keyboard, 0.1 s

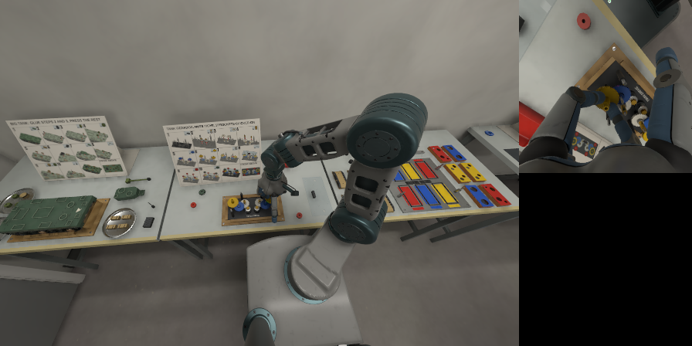R 50 662 350, 0 100 0, -100 0 -8, 9, tips 0 -14 157, 108 0 150, 0 14 157, -108 0 150. Base. Camera 754, 0 82 58, 100 0 0

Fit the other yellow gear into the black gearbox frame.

> x9
